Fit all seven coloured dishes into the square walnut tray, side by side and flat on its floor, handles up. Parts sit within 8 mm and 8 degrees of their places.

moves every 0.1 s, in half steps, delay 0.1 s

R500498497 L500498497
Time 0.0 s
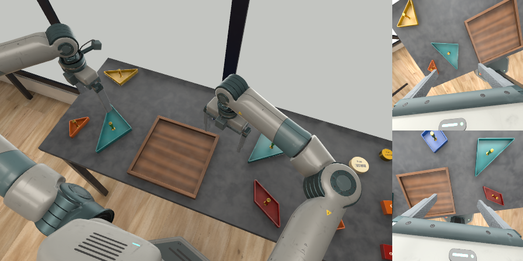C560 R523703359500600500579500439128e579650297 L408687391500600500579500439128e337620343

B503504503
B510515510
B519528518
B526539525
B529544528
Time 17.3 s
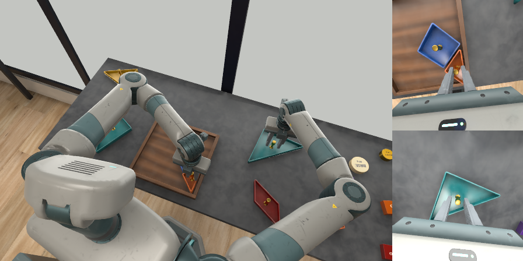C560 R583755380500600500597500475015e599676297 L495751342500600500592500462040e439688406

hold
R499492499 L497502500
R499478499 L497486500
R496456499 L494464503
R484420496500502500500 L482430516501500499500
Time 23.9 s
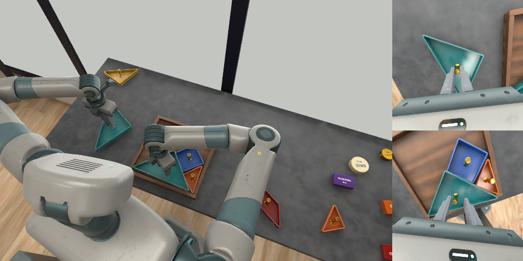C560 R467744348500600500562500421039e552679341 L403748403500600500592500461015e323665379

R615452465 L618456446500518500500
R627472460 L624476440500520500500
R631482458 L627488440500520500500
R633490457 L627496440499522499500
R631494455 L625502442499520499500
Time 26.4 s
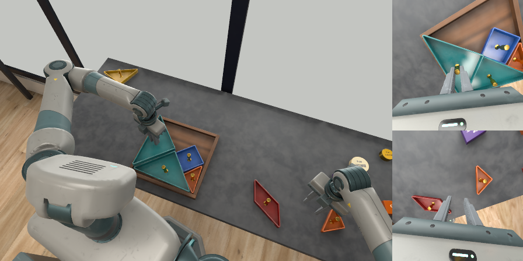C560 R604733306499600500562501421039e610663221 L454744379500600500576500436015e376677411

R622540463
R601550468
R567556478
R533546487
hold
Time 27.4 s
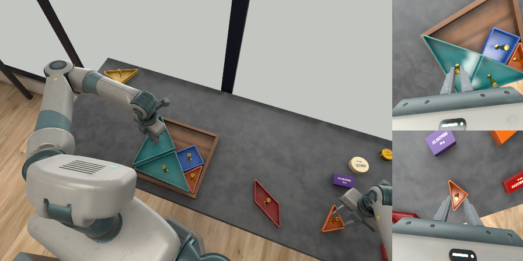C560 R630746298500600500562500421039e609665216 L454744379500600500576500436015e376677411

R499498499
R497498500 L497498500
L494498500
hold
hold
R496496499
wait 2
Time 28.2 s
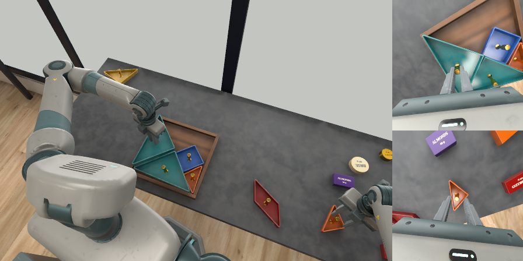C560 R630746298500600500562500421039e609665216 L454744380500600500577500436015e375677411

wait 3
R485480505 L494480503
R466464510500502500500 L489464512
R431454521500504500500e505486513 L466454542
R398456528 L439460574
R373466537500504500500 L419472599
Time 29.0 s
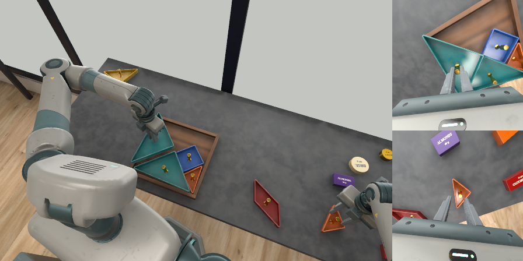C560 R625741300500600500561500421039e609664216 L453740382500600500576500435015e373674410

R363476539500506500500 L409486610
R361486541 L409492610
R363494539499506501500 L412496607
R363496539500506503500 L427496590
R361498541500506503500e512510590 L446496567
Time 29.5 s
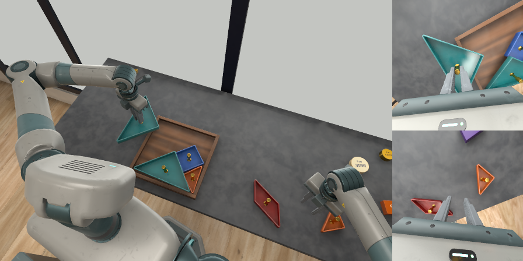C560 R597736309501600500558500418039e611664225 L435737404500600499576500436015e350669401

R361498541500506503500e509512602 L469496539
R364500540500506503500e507510610 L485496516
R363500539501506501500 Le501492501
R363498539501506501500
R363498539500506500500
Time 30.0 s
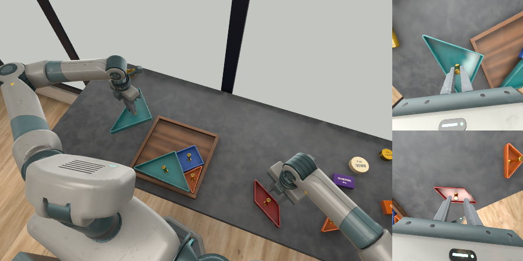C560 R568736318500600500554500416039e613667246 L428737414500600500577500436015e344668398

R363498539499506501500
R363498539500506503500
R363498539500506503500
R363500539501506501500e441518658
R363500539501506501500e431512657
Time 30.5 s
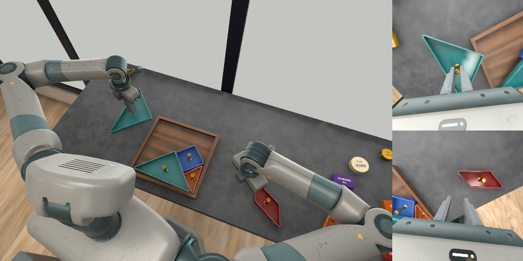C560 R539736327500600500550500413039e608671278 L428737414500600500577500436015e344667398

R366502539500506500500
R366504539501506501500
R366510539501506501500
R368516536
R395522528500504503500
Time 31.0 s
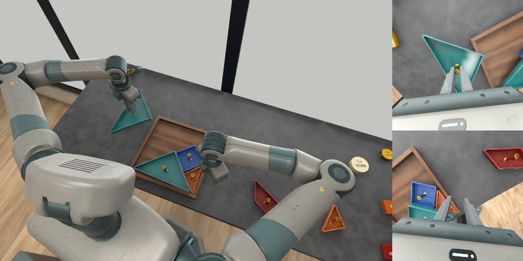C560 R510737336501600500546500411039e590674311 L427737414500600500577500436015e344667398

R426526518
R462520508
R485510502
hold
hold
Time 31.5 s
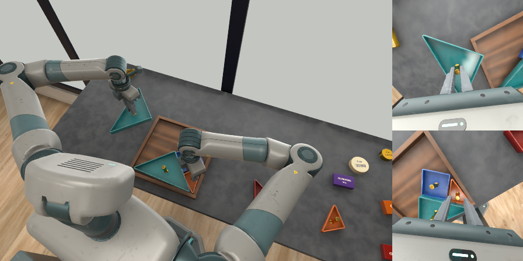C560 R494742341500600500544500410039e577680324 L427737414500600500577500436015e344667398

hold
hold
hold
L503496497
R503498497 L504494496
hold
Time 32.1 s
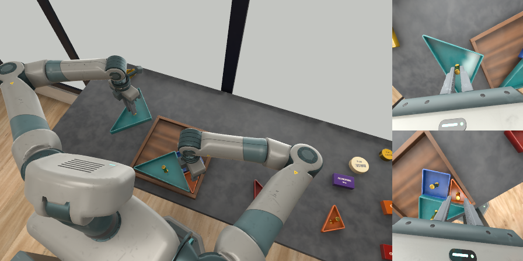C560 R494742341500600500545500410039e577680324 L428737414500600500577500436015e344667398

hold
R501498496
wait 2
R503514497
R504528498
R503544497
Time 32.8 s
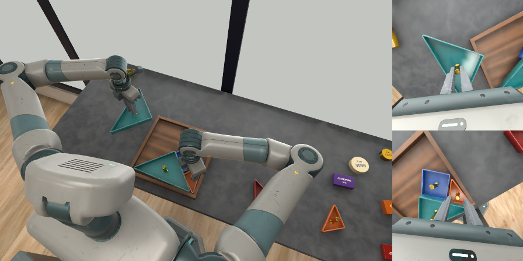C560 R494742341500600500545500410039e577680324 L428737413500600500577500436015e344667398

R501548499
R500540497
R501526499
R500512497501500499500
hold
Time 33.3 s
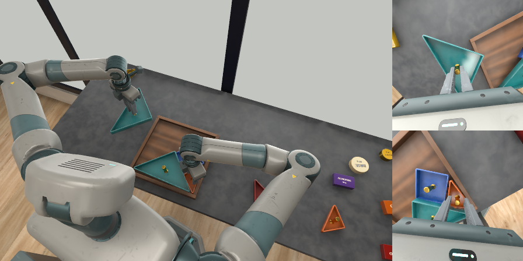C560 R495751341500600500544500410039e577686322 L428737413500600500577500436015e344667398

hold
hold
R501498499500500500461
hold
hold
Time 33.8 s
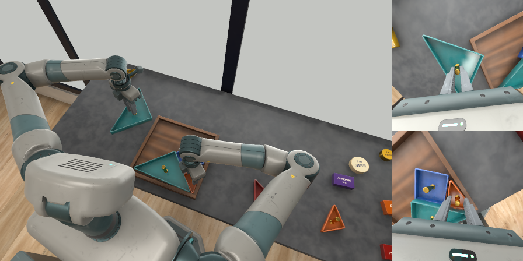C560 R495752341500600500545500410034e577686322 L428737413500600500577500436015e344667398

R501498496
hold
R501498499500502500500
R503496500
R504496504
R506496505500502500500
R506498505
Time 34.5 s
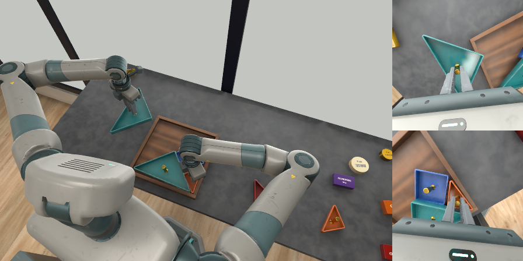C560 R495752342500600500544500410015e577686322 L428737413500600500577500436015e344667398

R506498505
hold
hold
hold
R501500499500500500525
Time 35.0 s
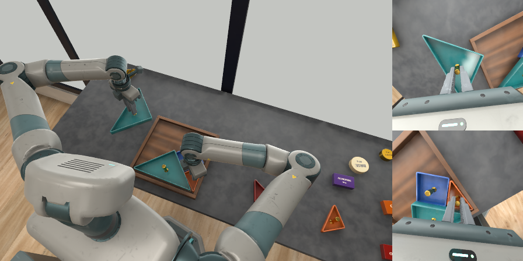C560 R496752343500600500543500410015e578686321 L428737413500600500577500436015e345667398

hold
hold
hold
R500496497
R500480497
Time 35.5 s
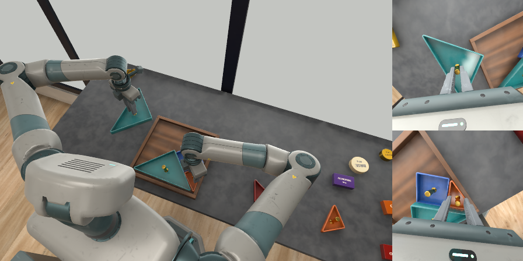C560 R496752343500600500543500410040e578686321 L428737413500600500577500436015e345667398

R497462497
R483436501
R462420503
R430430508e439452563
R401454512
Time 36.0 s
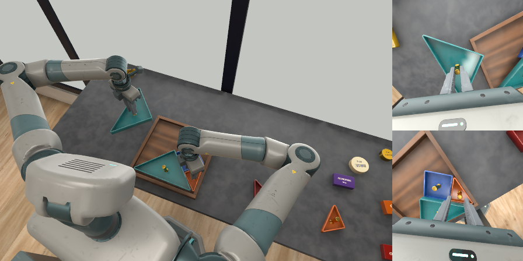C560 R492741344500600500543500410040e576681325 L428737413500600500577500436015e344667398

R385478516
R380492517
R400496514
R424498509
R456498503
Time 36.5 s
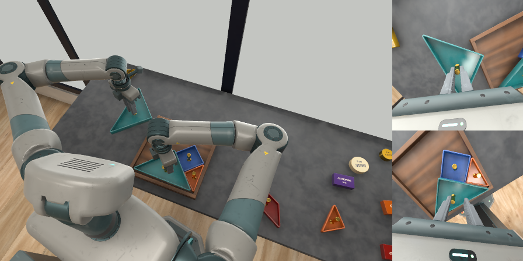C560 R469737348501600499543499410040e554677340 L428737414500600500577500436015e345667398

hold
hold
hold
R501504499507500495500
R500508500511500488500
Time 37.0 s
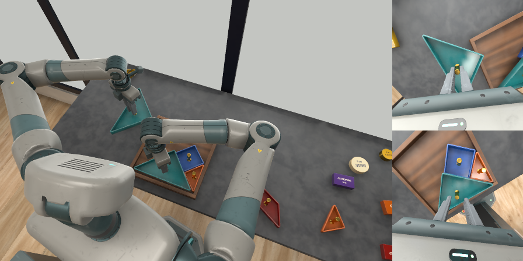C560 R465737348500600500543500410040e549677343 L428737413500600500577500436015e345667398

R500512500515500484500
R501518499513500483500e463470520
R504536498511500488500e474470514
R507550501e490490505
R509548503e503510497
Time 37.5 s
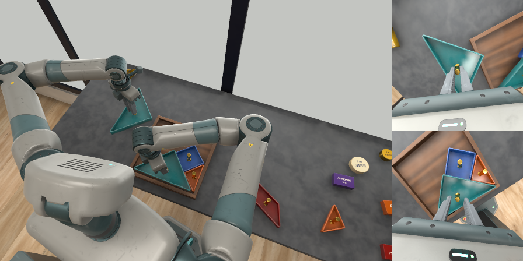C560 R465742349511599509543503410040e543673346 L428737413500600500577500436015e345667398

R506534500
R504518498
R501506499
L500496497
R500496497
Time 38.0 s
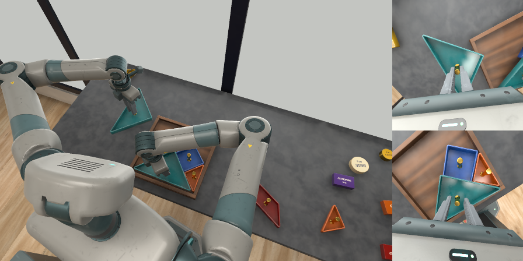C560 R466748349511599509543503410040e543675346 L428737413500600500577500436015e345667398

R500496497500500500460
hold
hold
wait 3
R500490497
R500480497
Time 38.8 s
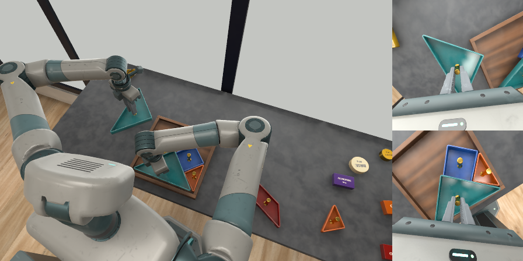C560 R466748349511599509543503410015e543675346 L428737413500600500577500436015e345667398

R500470497497500503500
R497466497493498510500
R494474497489496515500
R493490499487494517500
R496502499489496515500
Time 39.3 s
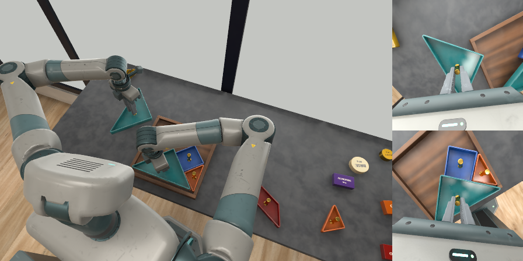C560 R466743349505600504544502410015e548674344 L428737413500600500577500436015e345667398

hold
hold
hold
hold
hold
hold
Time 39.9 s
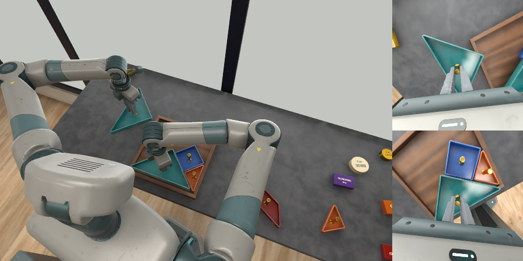C560 R465744349500600501545501411015e550675343 L428737414500600500577500436015e345667398

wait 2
R498504496
R498512496499498499500
R498524496
R501530496
R503530494
R505522494
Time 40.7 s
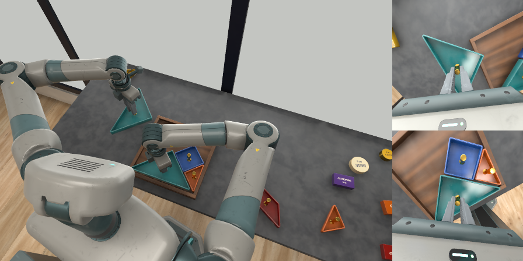C560 R465748349500600500546499411015e549678343 L428737414500600500577500436015e345667398

R507514493
R505506491
R504502493
R503502494500500500525
hold
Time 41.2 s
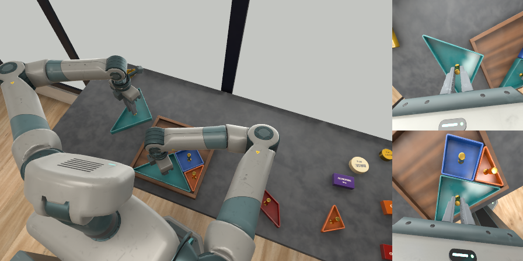C560 R466752348500600500546500411015e550680342 L428737414500600500577500436015e345667398

hold
hold
R500494497
R500478497
R503458497 L503496494
R521430492 L515496478
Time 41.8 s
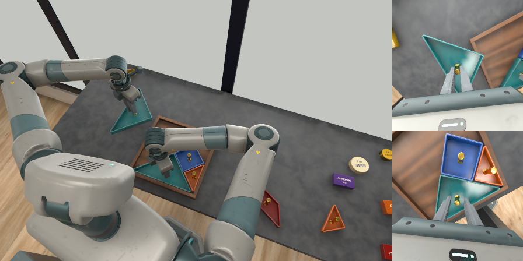C560 R466750348500600500546500411040e550679342 L428737414500600500577500436015e345667398

R545412484 L531496458
R578416474 L553494432
R605438466 L569494408500498500500
R622462460 L581496395
R629476458 L584500389
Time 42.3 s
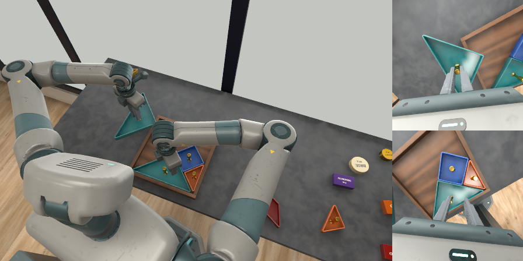C560 R477736345500600500546500411040e561670338 L435737404500600500577500436015e351668402

R630486457 L582510391e604522544
R631492458 L575522395
R631496458 L558534420
R631498458 L538538448
R631498458e597488363 L517528472
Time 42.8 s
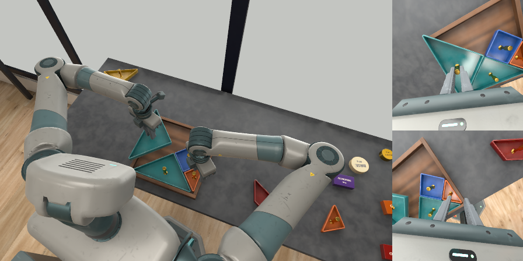C560 R505733336499600500546500411040e587667316 L452740382500600501577501436015e372674410

R631498458
R631498458 L501502496
R631498458 L500498497
R631498458
R631498458e544486347
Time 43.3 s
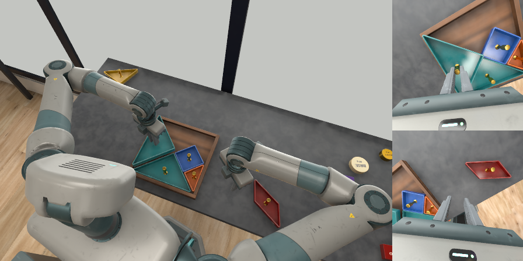C560 R533733328499600500546500411040e606665284 L454745379500600500577500436015e376677411

R631500458
R631498458
R631498458
R631498458
R630498460
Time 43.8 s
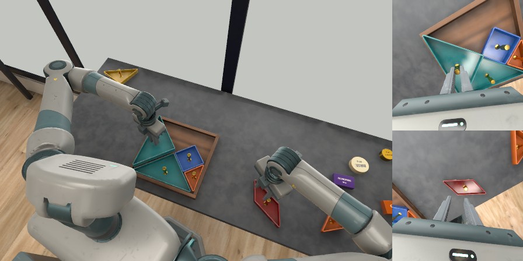C560 R562733319499600500546500411040e613663251 L454745379500600500577500436015e376677411

R630498460
R630498460e491492410
R631500458e489492421
R631502458e489490430
R629504458
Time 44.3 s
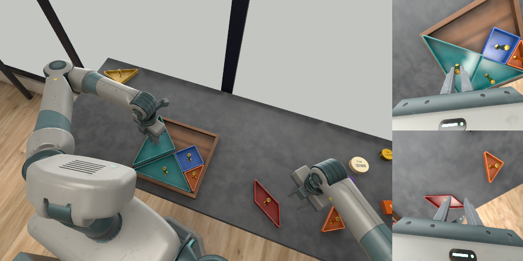C560 R590733311499600500546501411040e612662228 L454744379500600500577500436015e376677411

R629508458
R627516460
R623532461
R613546466
R584554474
